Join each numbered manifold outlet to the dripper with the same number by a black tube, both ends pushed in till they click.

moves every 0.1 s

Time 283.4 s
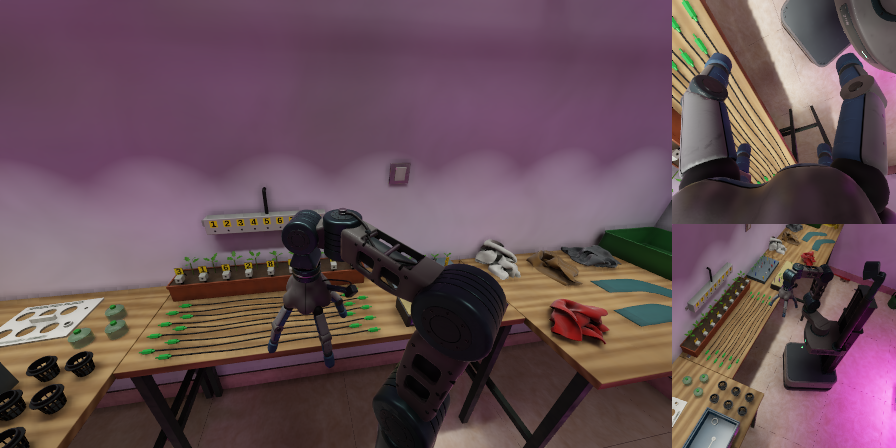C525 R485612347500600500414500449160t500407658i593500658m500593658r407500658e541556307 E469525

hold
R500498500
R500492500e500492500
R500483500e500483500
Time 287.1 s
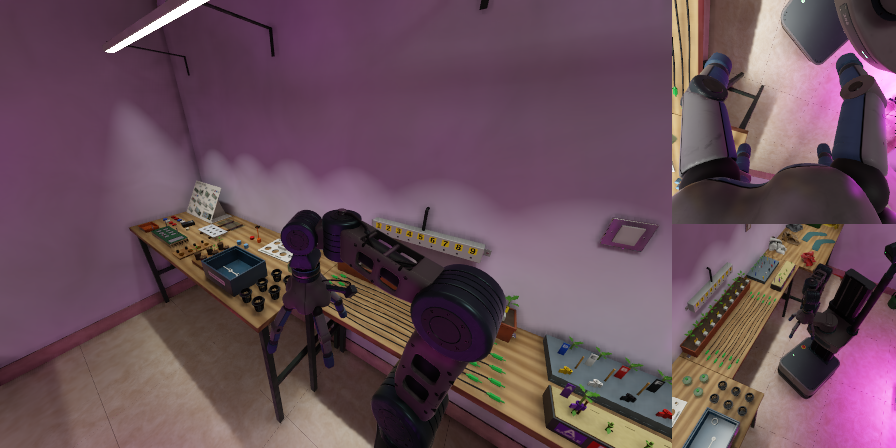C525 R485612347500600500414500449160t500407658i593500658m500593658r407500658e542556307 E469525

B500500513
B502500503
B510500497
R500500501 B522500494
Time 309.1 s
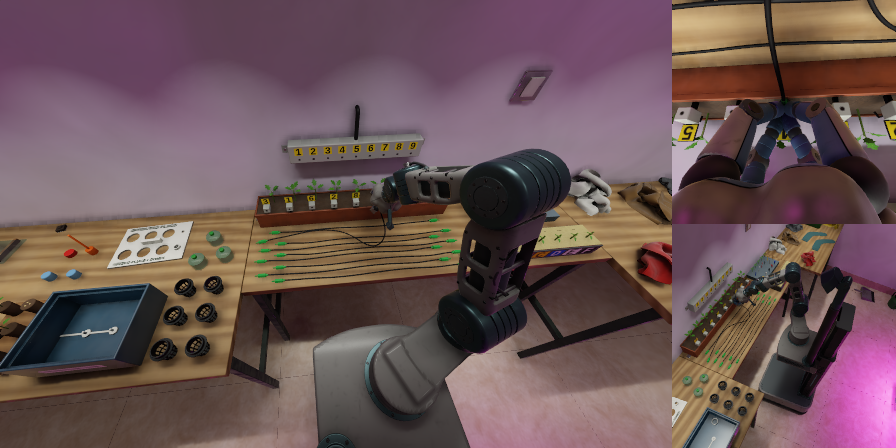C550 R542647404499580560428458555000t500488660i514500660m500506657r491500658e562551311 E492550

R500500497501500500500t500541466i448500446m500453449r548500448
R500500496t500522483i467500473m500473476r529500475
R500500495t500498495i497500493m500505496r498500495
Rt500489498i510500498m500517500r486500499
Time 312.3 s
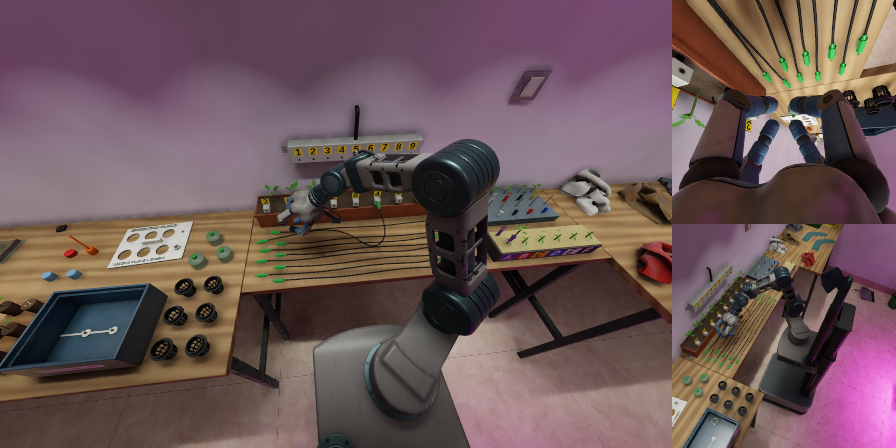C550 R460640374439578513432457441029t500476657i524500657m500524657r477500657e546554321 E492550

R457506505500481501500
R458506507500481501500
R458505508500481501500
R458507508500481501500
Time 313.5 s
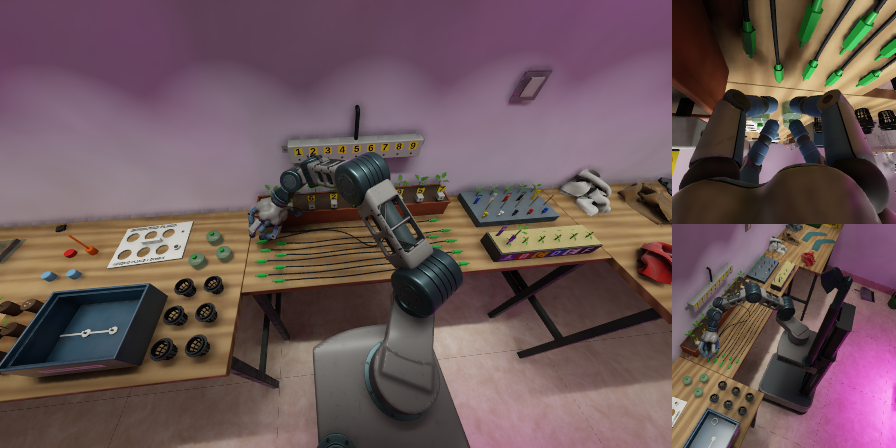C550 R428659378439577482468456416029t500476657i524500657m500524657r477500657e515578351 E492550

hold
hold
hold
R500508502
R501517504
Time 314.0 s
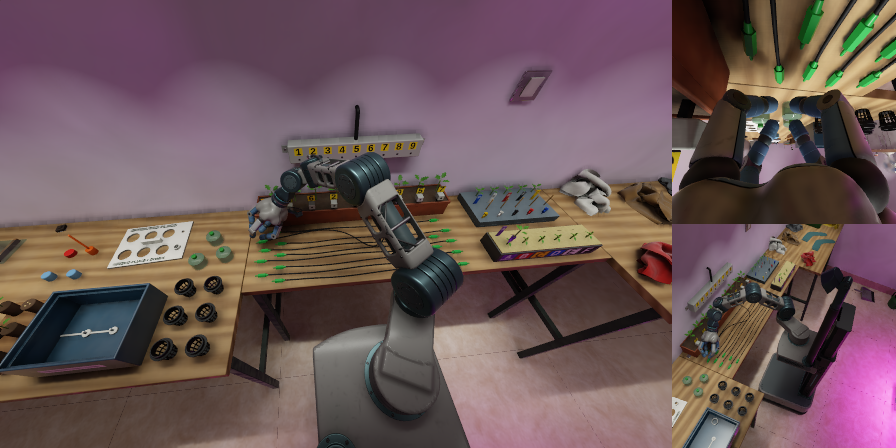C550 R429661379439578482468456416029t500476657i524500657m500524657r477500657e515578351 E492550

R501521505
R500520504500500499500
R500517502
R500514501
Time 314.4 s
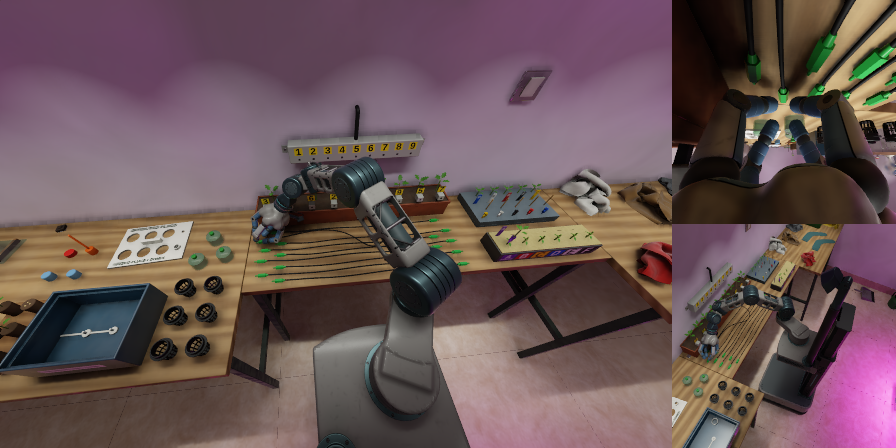C550 R429669380440578482467456416029t500476657i524500657m500524657r477500657e513583354 E492550

R501510501
R500507501
hold
R500501500
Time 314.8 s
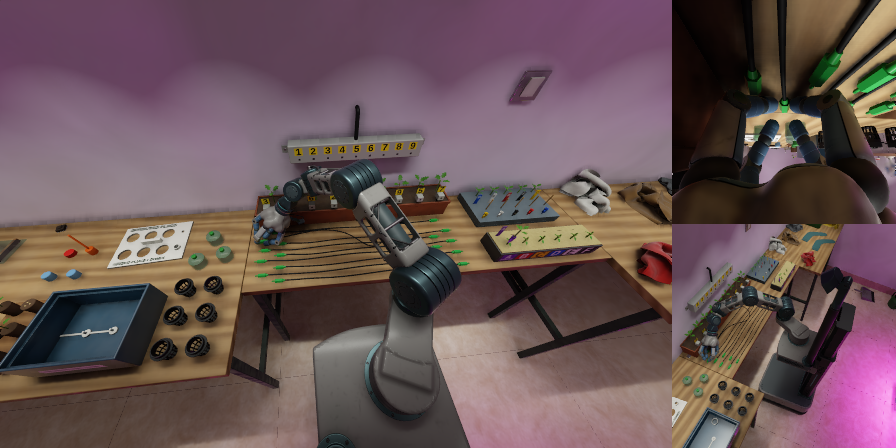C550 R429672380440578482467456416029t500476657i524500657m500524657r477500657e512585354 E492550

hold
hold
hold
Rt500504500i496500500m500496500r504500500
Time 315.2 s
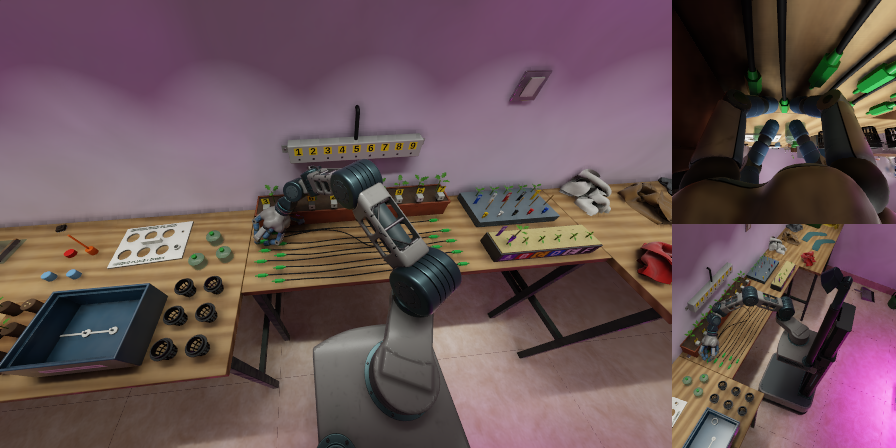C550 R429672380440578482467456416028t500476657i524500657m500524657r477500657e512585354 E492550

hold
Rt500504500i496500500m500495500r504500500
Rt500504500i496500500m500495500r504500500
Rt500504500i496500500m500495500r504500500
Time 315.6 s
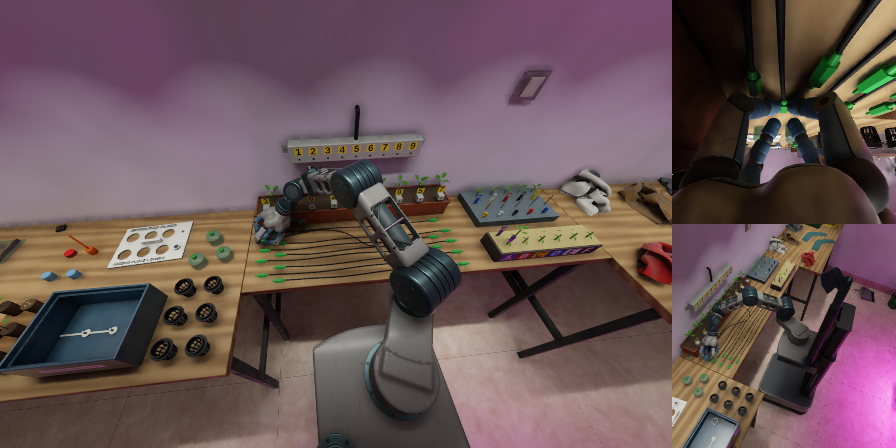C550 R429672380440578482467456416019t500481657i519500657m500519657r481500657e512585354 E492550

Rt500504500i495500500m500495500r504500500
Rt500505500i495500500m500495500r504500500
Rt500505500i494500500m500495500r504500500
Rt500506499i493500499m500495500r505500500
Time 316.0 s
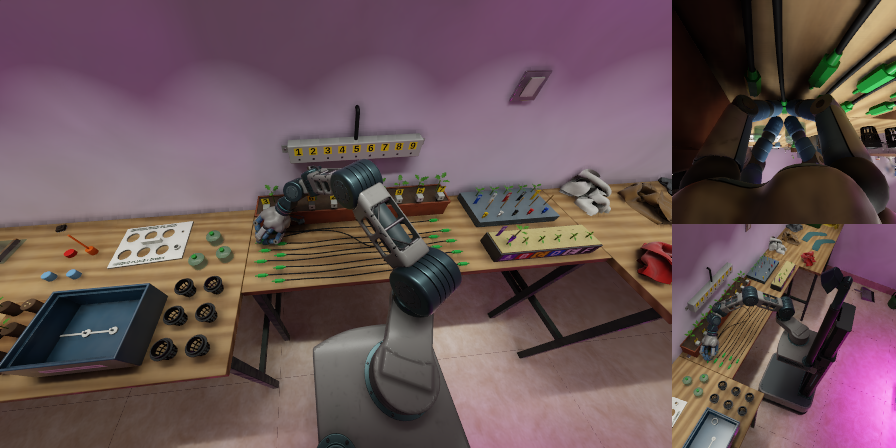C550 R429672380440578482467456416010t500484658i517500659m500513657r486500657e512585354 E492550

Rt500507499i492500499m500495500r505500500
Rt500508499i491500498m500495500r505500500
Ri490500498m500494500r505500500
Rt500509498i489500497r506500499
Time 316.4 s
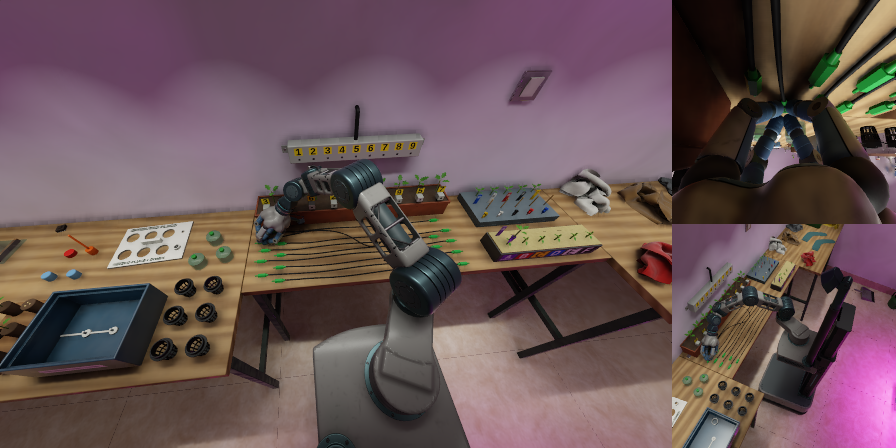C550 R429672381440578482467456416005t500486660i516500661m500510659r488500659e512585354 E492550

Rt500521488i470500482m500475484r525500484
Rt500536474i450500458m500455460r545500461
Rt500545460i440500434m500446437r554500438
Rt500545461i442500436m500448439r553500440
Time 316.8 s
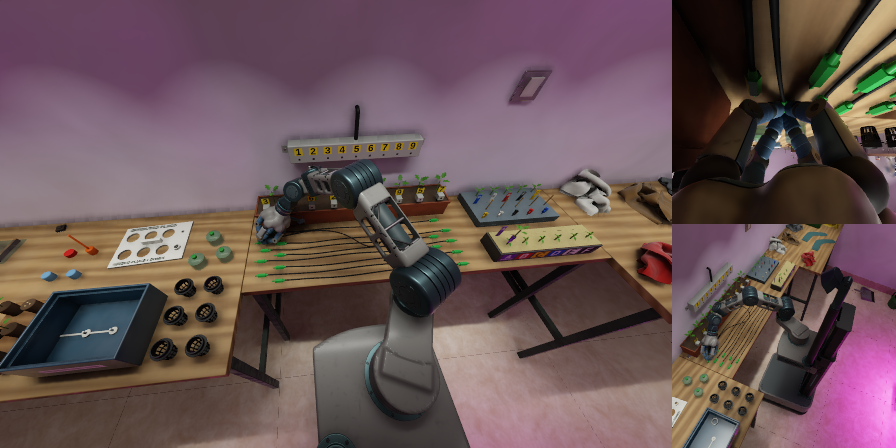C550 R429672380440578482467456416000t500488660i514500660m500506658r491500658e512585354 E492550

Rt500543463i443500440m500450444r551500444
Rt500539469i447500450m500454454r547500454
Rt500535475i452500459m500459463r542500463
Rt500530480i458500469m500465472r536500472
R500501500t500526484i463500475m500470478r532500478
Rt500528482i460500472m500467475r534500475
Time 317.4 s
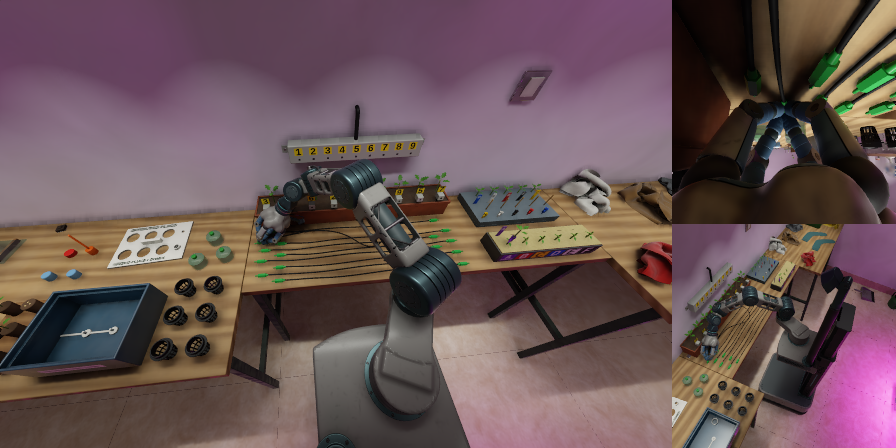C550 R429672380440578482467456416000t500488660i514500660m500507658r490500658e512585354 E492550

Rt500532478i455500465m500462468r540500468
Rt500536474i451500458m500458461r544500461
Rt500539470i447500451m500454455r548500455
Rt500542465i444500443m500451447r551500447
Rt500545461i442500436m500449440r553500440
hold
R500499500m500450441
R500490500
R500478500t500543463i443500440m500451445r552500444
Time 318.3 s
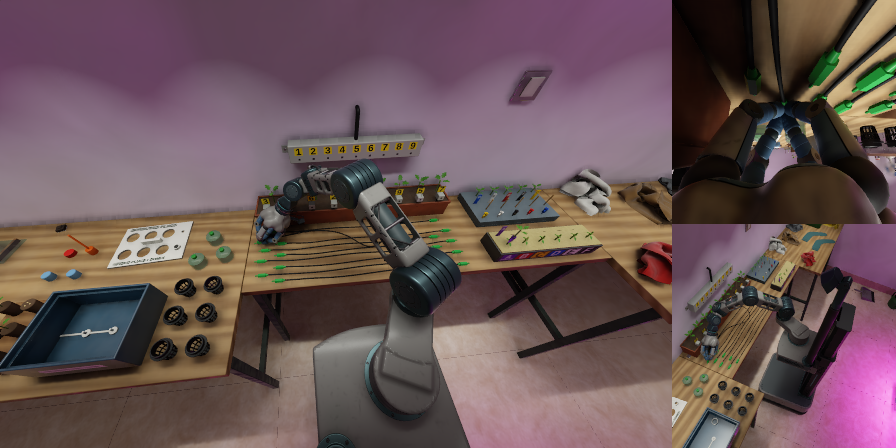C550 R429671380440578482467456416000t500488660i514500660m500505657r491500658e513584354 E492550

R501465500500501500500t500539469i447500450m500455454r548500453
R504458499500503500500t500535475i452500460m500460464r543500463e512480489
R512458496500508500500t500530480i458500468m500466472r537500471
R521463493500513500500t500526484i463500475m500471478r532500477
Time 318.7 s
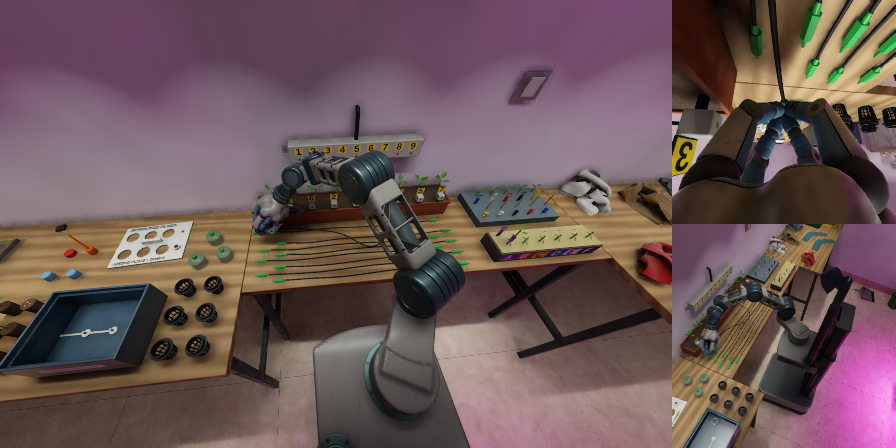C550 R431655380439578486462456418000t500488660i514500660m500506657r490500658e518574348 E492550

R527472491500516500500t500528482i460500472m500468475r535500474
R529480491500518500500t500532478i455500465m500463469r540500468
R529483492499518499500t500536474i451500458m500458462r544500461
R529483492499518499500t500539470i447500451m500455455r548500454
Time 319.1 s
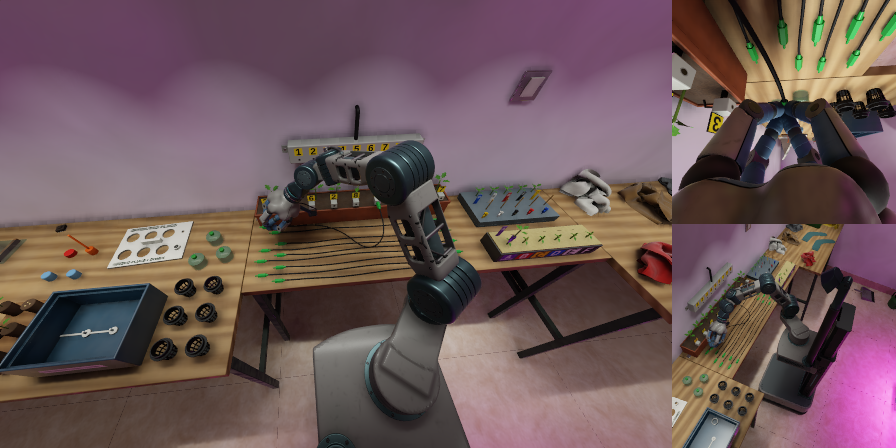C550 R443645377438578502443456431000t500488660i514500660m500506657r490500658e531562335 E492550

R528484493500518499500t500542465i444500443m500452448r551500447
R529484494500519499500t500545461i442500436m500450441r553500440
R529484496500519499500
R528484497500518499500
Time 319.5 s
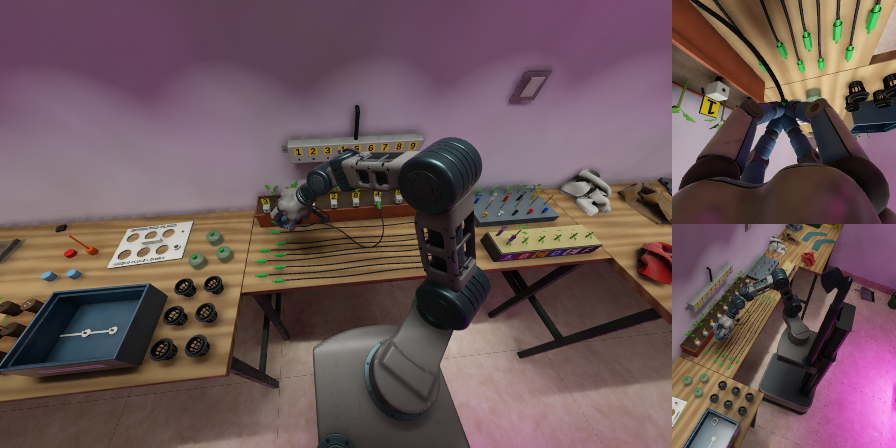C550 R456638375441578519426456449000t500488660i514500660m500505657r490500658e542553321 E492550

R527484498500518499500
R527484500499518499500
R527484501499519499500
R527484502500519499500
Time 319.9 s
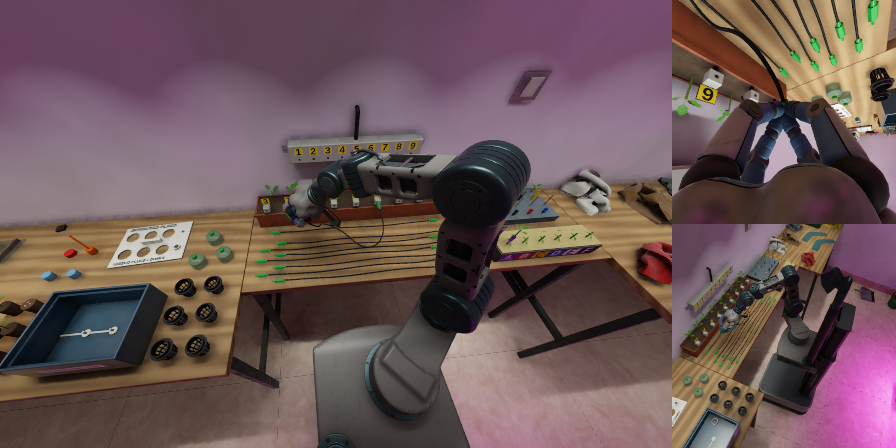C550 R468631375448579533415456472000t500488660i514500660m500505657r490500658e551549310 E492550

R526483502500518499500
R527484503500518499500
R527484505500519499500
R526484506500519500500
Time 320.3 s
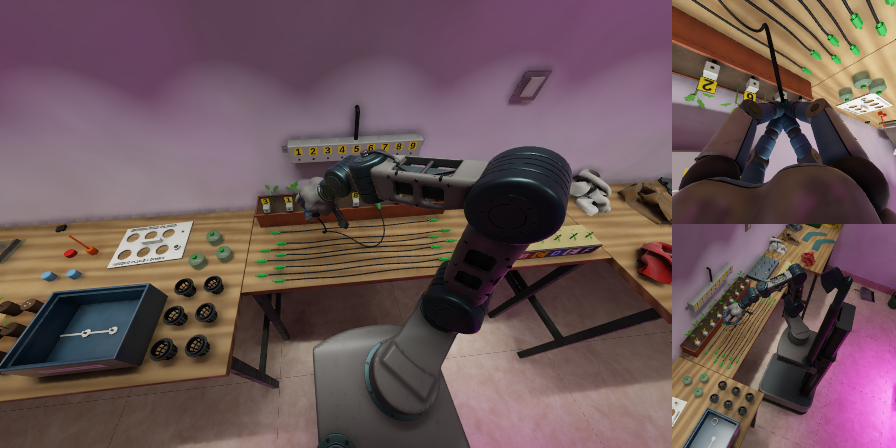C550 R480624376460579546410457496000t500488660i514500660m500505657r490500658e558547303 E492550

R526484508500519500500
R526484511499519499500
R525483513499518499500
R525484515500518499500
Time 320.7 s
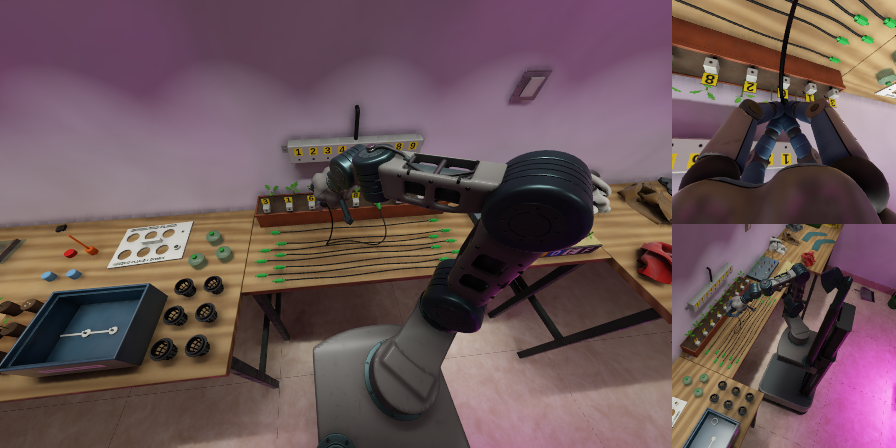C550 R492616381474580555413457521000t500488660i514500660m500505657r490500658e561546300 E492550

R525484517500519499500
R525484518500519499500
R525484520500519499500
R523484522500518500500
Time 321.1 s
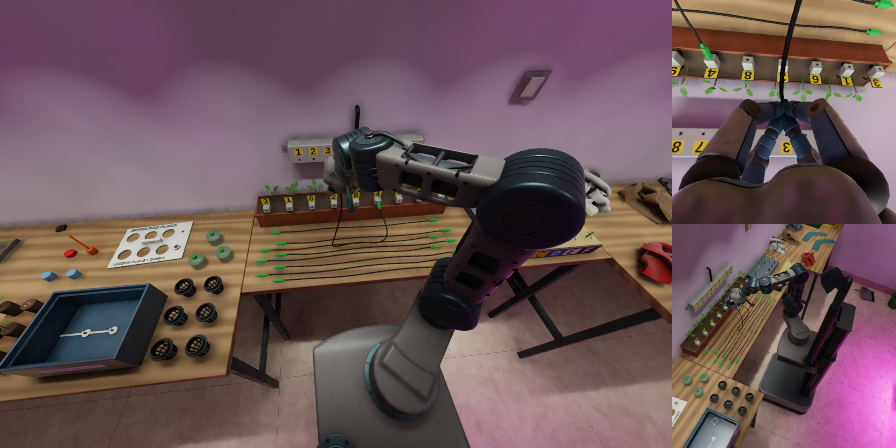C550 R503609388490580559422457545000t500488660i514500660m500505657r490500658e559546302 E492550

R517489532500514500500
R509494542500509499500
R502499542500505499500t500542465i444500443m500453449r551500447
R498501536t500545461i442500436m500451442r553500440
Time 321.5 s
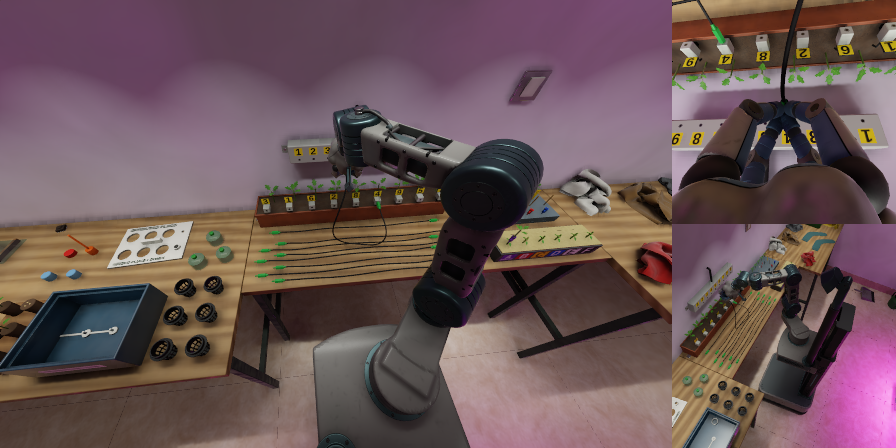C550 R508606404500581559429458557000t500488660i514500660m500505657r490500658e550548310 E492550

R497501527
R497502520
R498501510t500543463i443500440m500452446r552500444
R500500503t500539469i447500450m500456455r548500453
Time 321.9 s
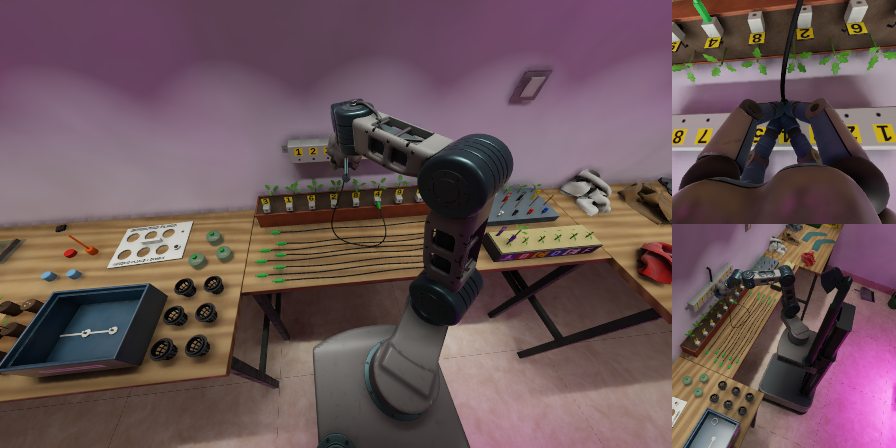C550 R507607413500580559429458557000t500488660i514500660m500505657r490500658e546549316 E492550

Rt500535475i452500460m500461465r543500463
Rt500530480i458500469m500467473r537500471
Rt500526484i463500475m500472479r532500477
hold
R499499502
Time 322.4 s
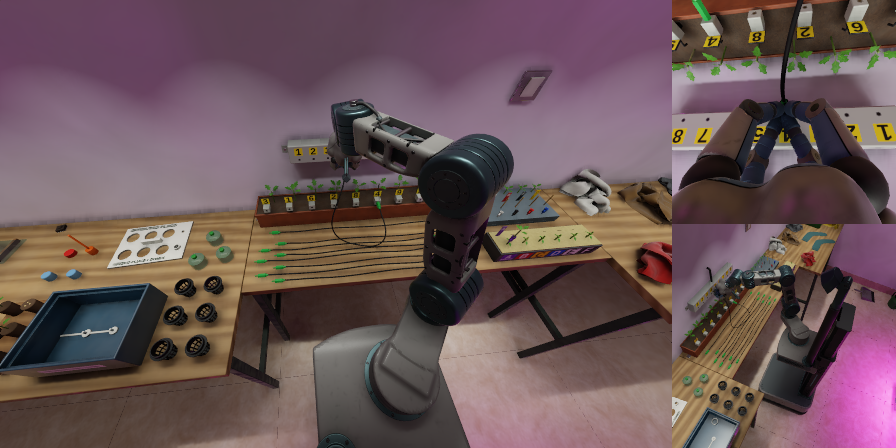C550 R507607413500580560429458557000t500488660i514500660m500505657r490500659e546549316 E492550

R499498504500499500500
R499498505
R499499505
R499500506
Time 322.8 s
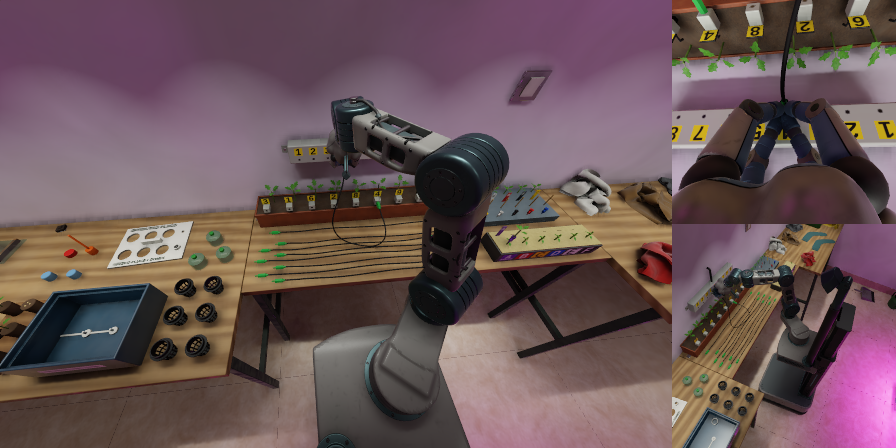C550 R507606415499580560429458556000t500488660i514500660m500505657r490500659e545549317 E492550

R499501506
R500500506e499506506
R500500506t500528482i460500472m500468476r535500474e499505505
R500500507t500532478i455500465m500464469r540500468
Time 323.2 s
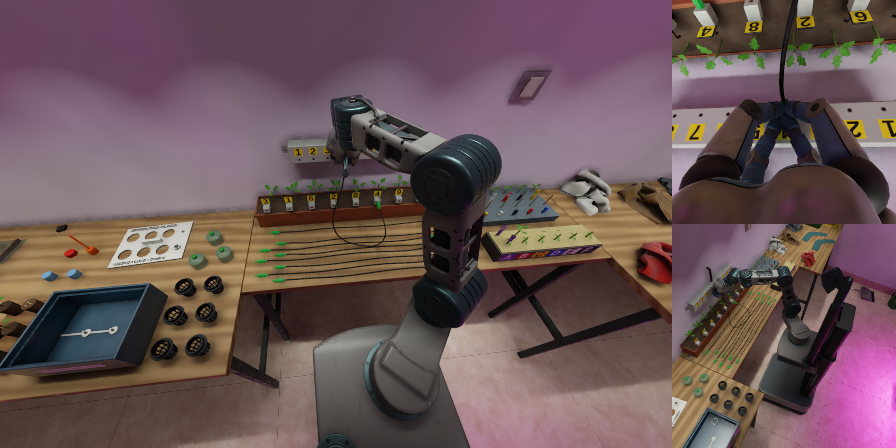C550 R507606417499580560429458556000t500488660i514500660m500505657r490500659e544551320 E492550

R499501508t500536474i451500458m500459463r545500461
R500500500500500500500t500539470i447500451m500456456r548500454
Rt500541467i446500447m500454452r550500450
hold
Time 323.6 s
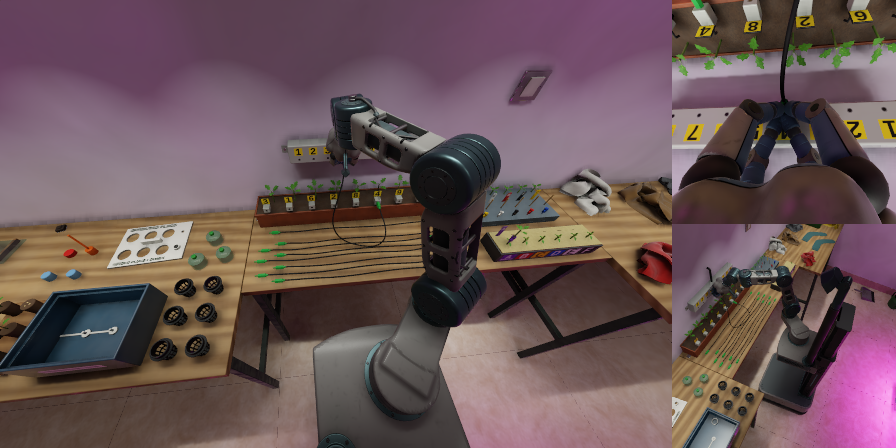C550 R507606417499581559429458556000t500488660i514500660m500504657r490500658e544551319 E492550

Rt500540468m500455453
hold
Rm500461458
R501500501t500539470i448500451m500463462r549500453
Rt500535476i453500461m500469471r544500463
Rt500530481i459500470m500475479r538500472
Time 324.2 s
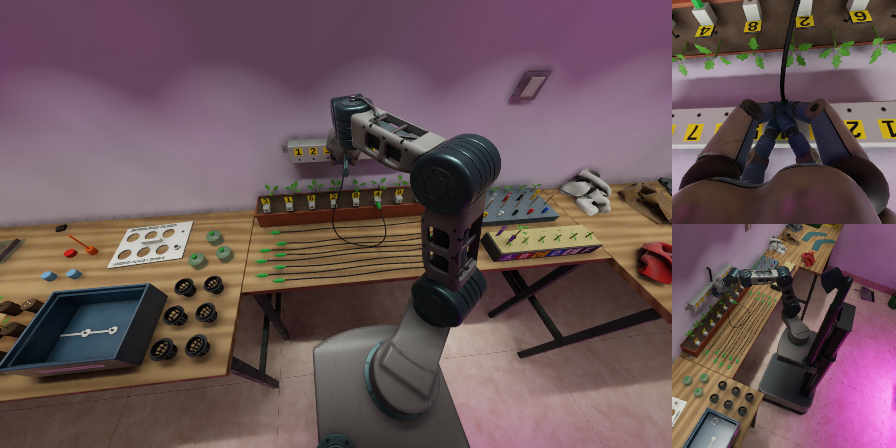C550 R507606417499581559429458556000t500487660i514500660m500499654r489500659e544551320 E492550

Rt500532478i456500465m500471475r541500467
R501500501501500500500t500538472i449500455m500465465r548500456
R500500503502500500500t500541467i446500447m500461458r551500449
R500500506503500500500t500544463i443500440m500459452r554500442
R500500508504501501500t500545461i442500436m500457449r555500438
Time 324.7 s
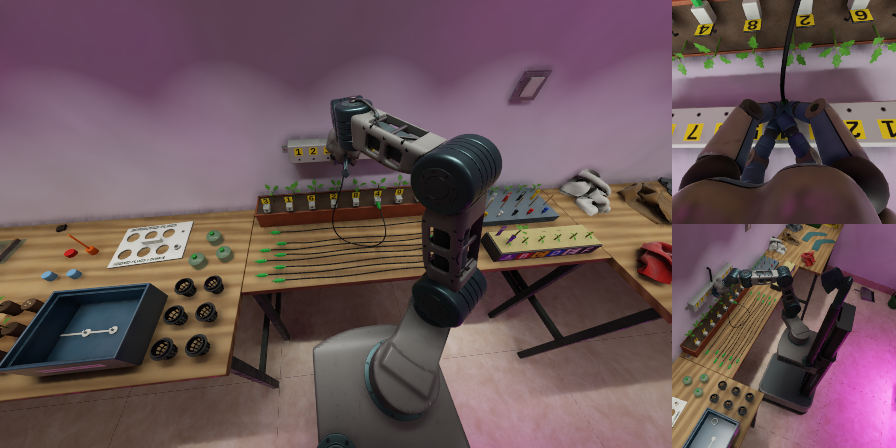C550 R506606418499580561428457555000t500487660i514500660m500498653r489500659e544551320 E492550

R500500510504501501500m500458449
R500500511504500501500
R500501511504500500500
R500500511
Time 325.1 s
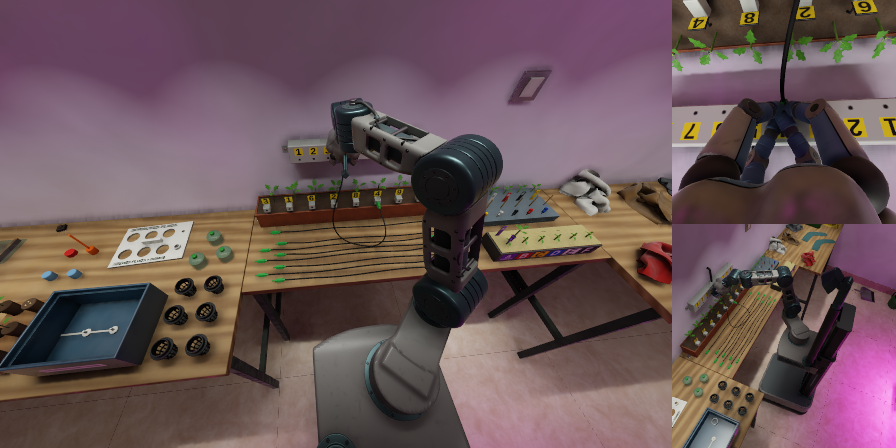C549 R506606419499577563429455554000t500487660i513500660m500497653r489500659e545551320 E492550

R500500514
R500500516
R499501517503501501500
R500502503500500500500
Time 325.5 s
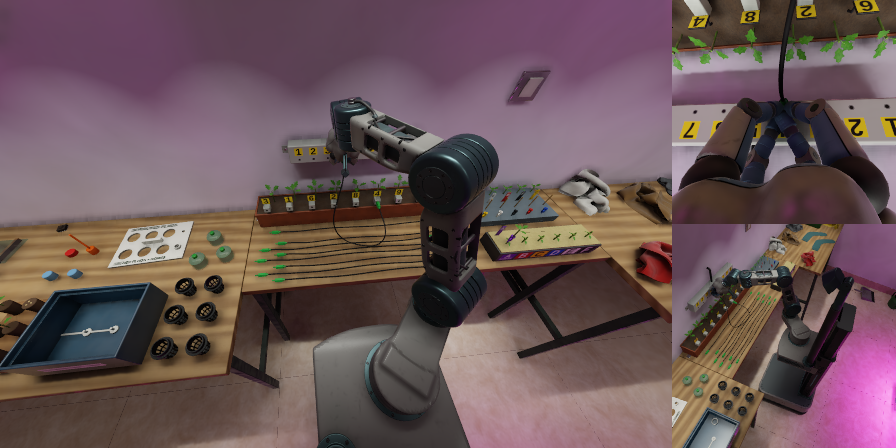C549 R506606420499578563429456554000t500486660i513500660m500496652r489500659e544551322 E492550

hold
hold
hold
R500502504
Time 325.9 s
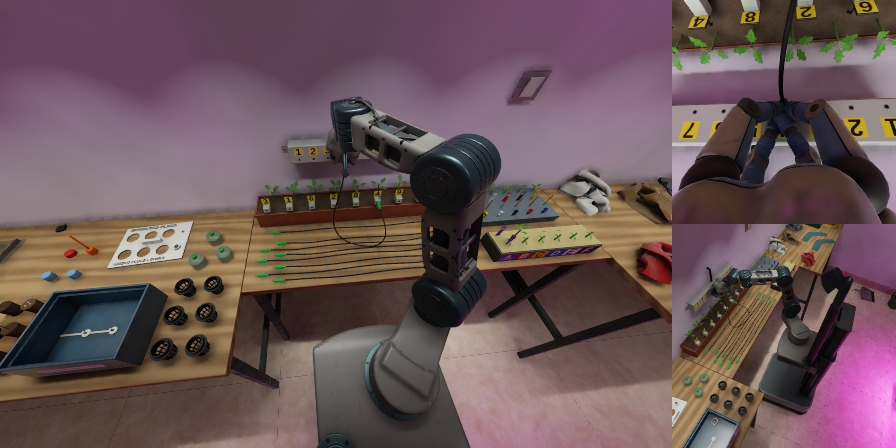C550 R506606419499578562428456554000t500486660i513500660m500496652r489500659e544551320 E492550

hold
Ri443500437m500460451
R500502503t500540469i448500449m500467462r549500450
R500502501t500519486i472500478m500491488r526500479
R500502500t500496496i502500495m500520503r496500496
Rt500490498i511500498m500527506r488500499
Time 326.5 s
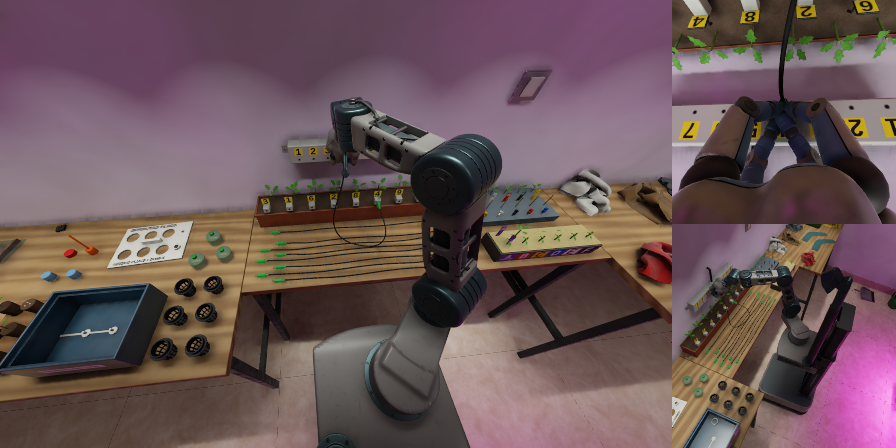C550 R506606419499578563428456554000t500485658i514500658m500498650r488500658e545551319 E492550

R500501498t500489500i512500499
R500500497t500489501i512500500
R501494494t500496500i505500500m500508502r493500501
R501486489t500501500i501500500m500507502r495500501
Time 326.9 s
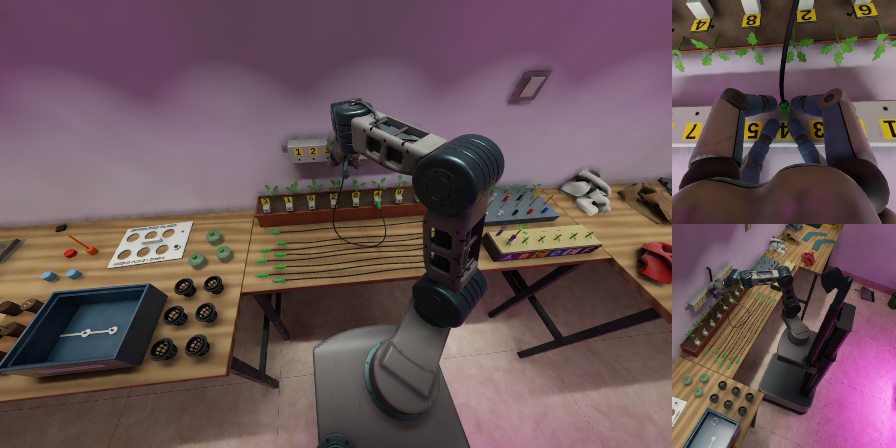C550 R507606417499578563428456554028t500474657i526500657m500521657r477500657e545550318 E492550

R502485477i498500500r498500500
R503492464m500501501
R505499455r501500500
R505503449m500499500
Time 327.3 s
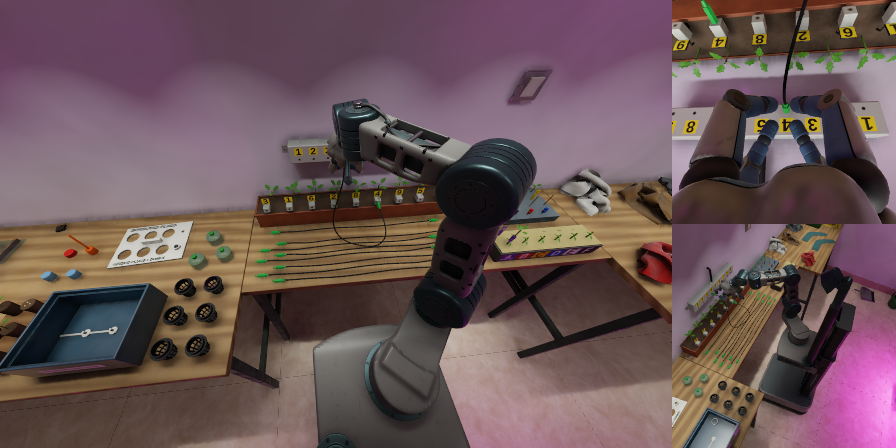C550 R508602404499578563428455554029t500476657i524500657m500524658r475500658e552547309 E492550

R501507448499497500500
R495509450499492500500
R488510462499487499500
R481510478499483499500
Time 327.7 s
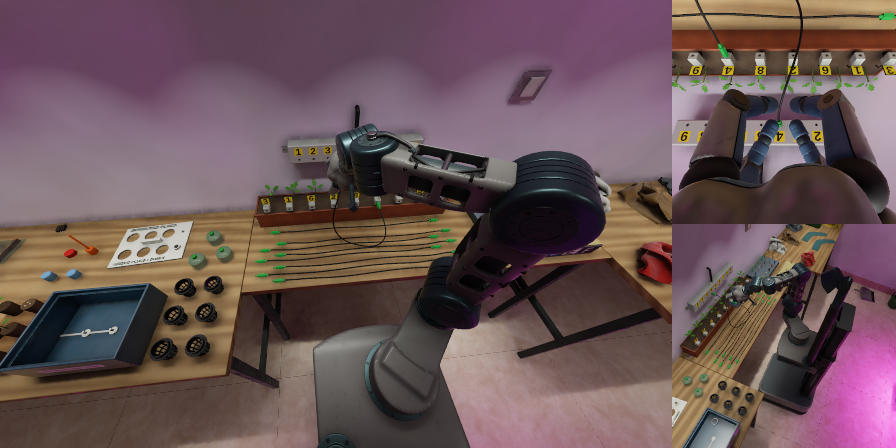C550 R506605384492577563423455545029t500476657i524500657m500524658r476500658e563546299 E492550

R477510489499481500500
R477509493499481500500
R477509493499480500500
R476509494499480500500
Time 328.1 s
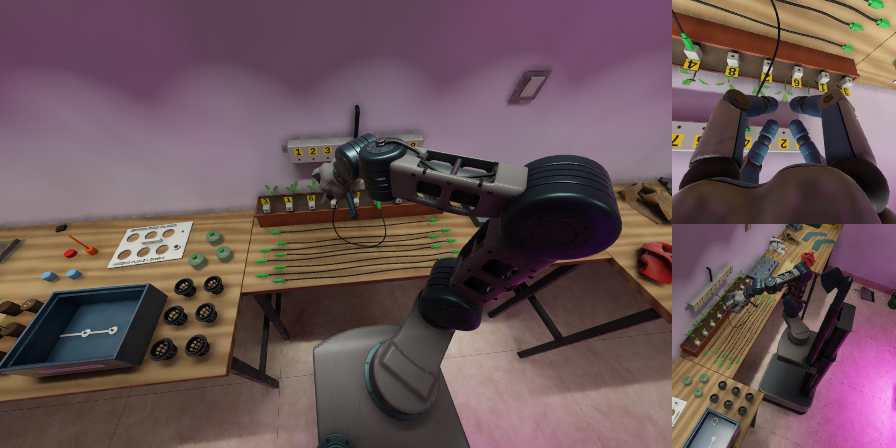C550 R496609380476578558413456523029t500476657i524500657m500524658r476500658e565546298 E492550

R477509495500480501500
R477509496500480501500
R477510496499480501500
R476511497499480501500
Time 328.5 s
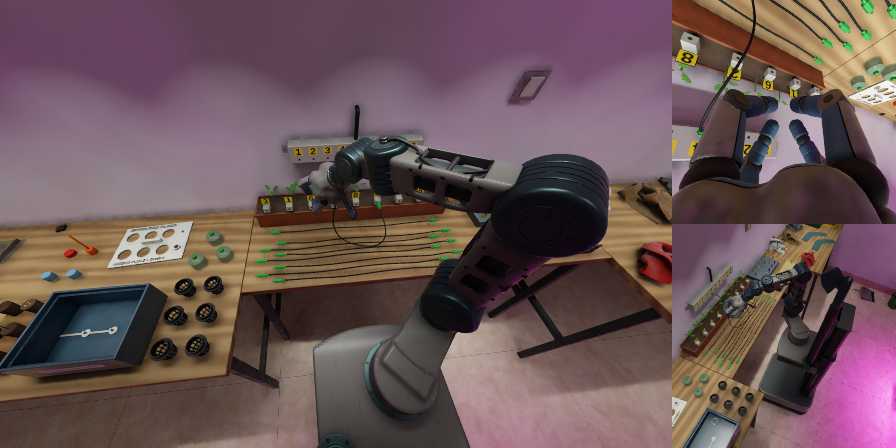C550 R485614377460578548410456497029t500476657i524500657m500524658r476500658e563546299 E492550

R476512498500481501500
R476512499500481500500
R476512499500480500500
R476514500500480501500
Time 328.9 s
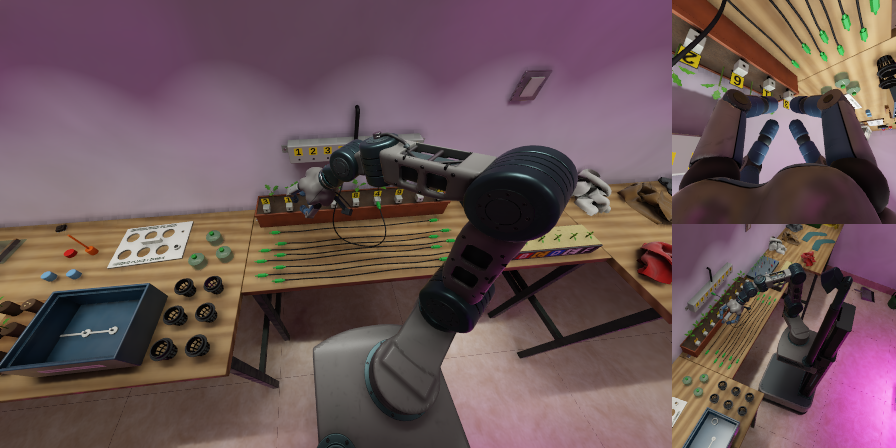C550 R474619376448578534415456471029t500476657i524500657m500524658r476500658e557547305 E492550

R476514501500481501500
R476514501500481501500
R476515501500481500500
R476516502500481500500
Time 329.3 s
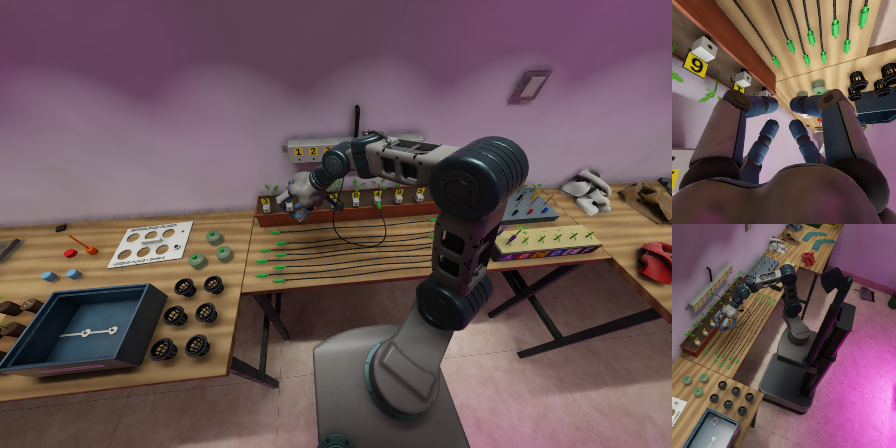C550 R464625376440578518427456448029t500476657i524500657m500524658r476500658e549550316 E492550

R476516503500481501500
R476516503500480501500e480518533
R477521503500481501500
R478528502500483500500
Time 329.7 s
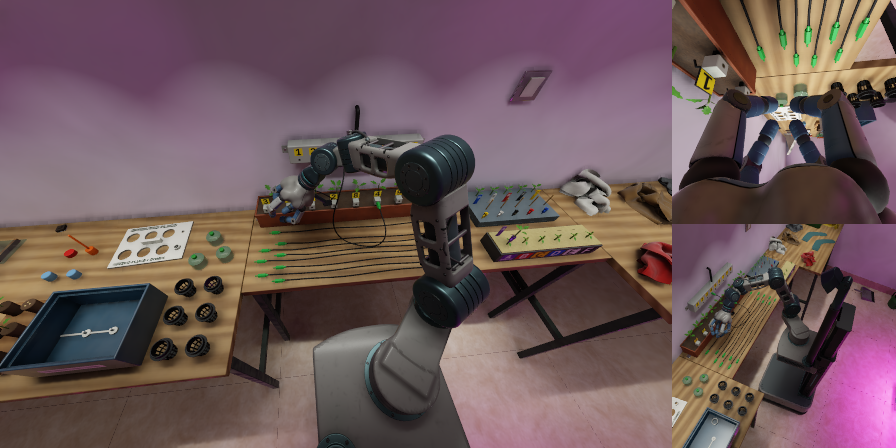C550 R453633377437578501445456429029t500476657i524500657m500524658r476500658e539557331 E492550

R483535502500487500500
R490540501500493501500
R497540501500497501500
R499539500
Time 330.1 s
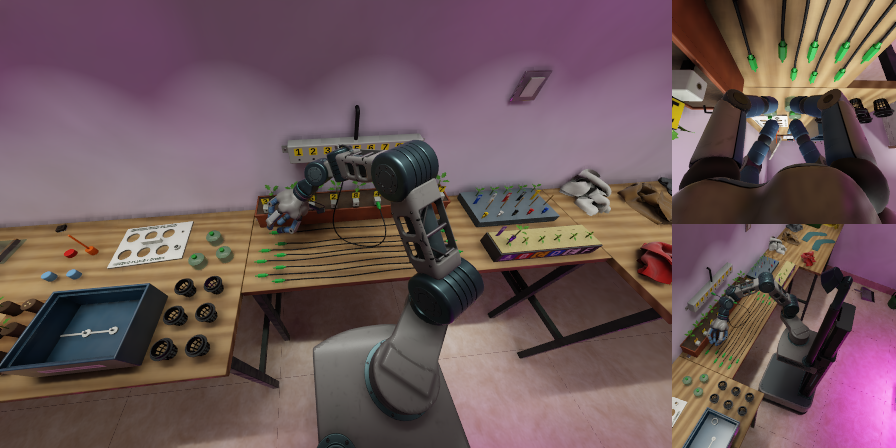C550 R448649377438578492455456423029t500476657i524500657m500524658r476500658e532565340 E492550

R500532500
R501524499
R501514500
hold
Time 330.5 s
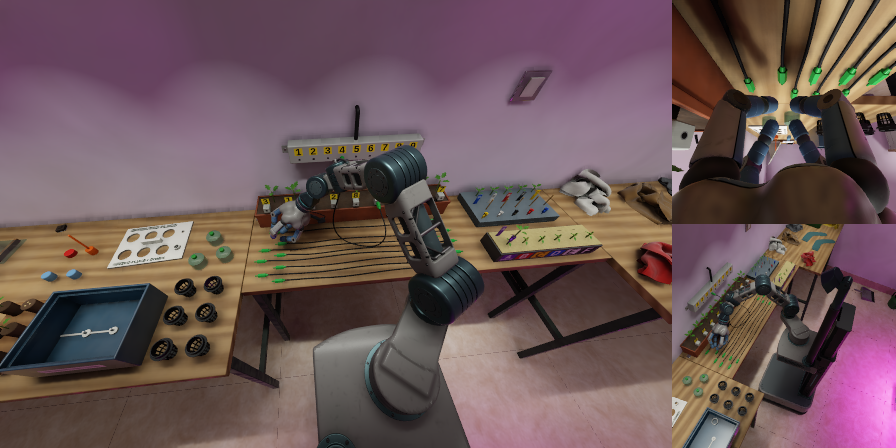C550 R448660377438578492455456423029t500476657i524500657m500524658r476500658e530569343 E492550

hold
hold
hold
R500511500500502500500
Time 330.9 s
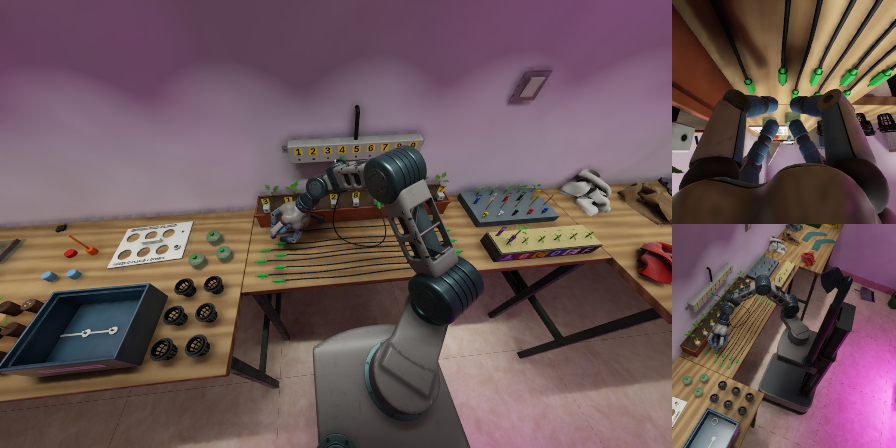C550 R448660377438578492454456423029t500476657i524500657m500524658r476500658e530569343 E492550

R500522500500503500500
R499525501500503500500
R499521501500502500500
R500516500
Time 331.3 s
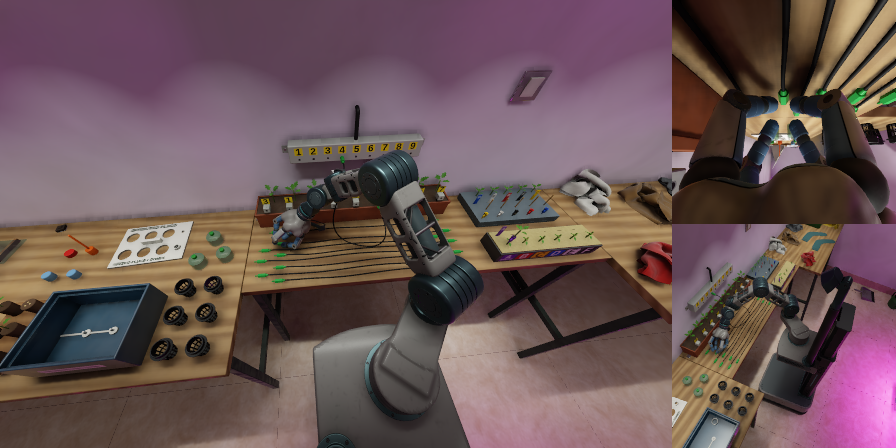C550 R448670377437578494452455425029t500476657i524500657m500524658r476500658e527573346 E492550

R501511500
hold
R500501500
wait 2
Rt500505501i496500501m500494500r506500500
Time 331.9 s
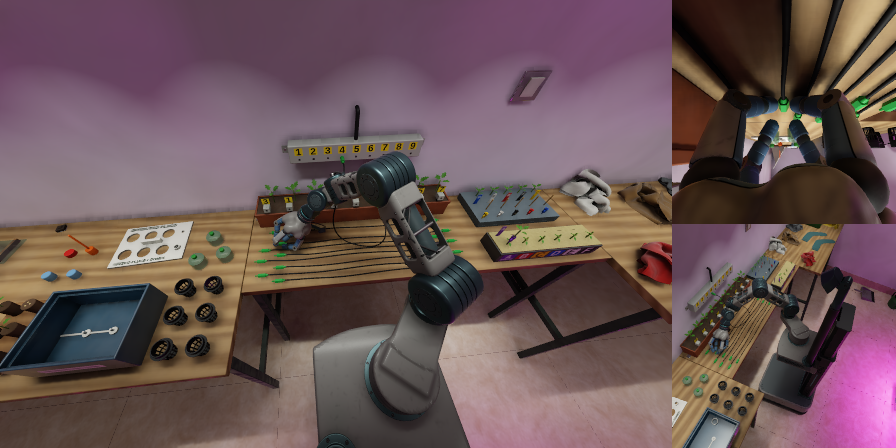C550 R448672377437578494452456425029t500476657i524500657m500524658r476500658e527575346 E492550

Rt500505501
Rt500505500i496500500m500494500r506500500
Rt500507500i494500500m500494500r506500500
Rt500507500i494500500m500494500r506500500
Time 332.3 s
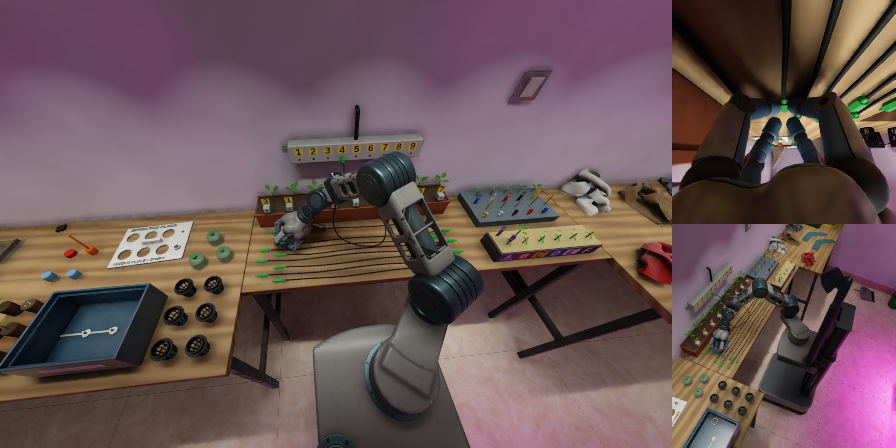C550 R448672377437578494452456425016t500482658i520500658m500517658r483500658e527575346 E492550

Rm500494500r506500500
Rt500507499i494500499m500494499r506500499
R500501500t500508499i492500499m500494500r506500500
Rt500508499m500494500r506500500
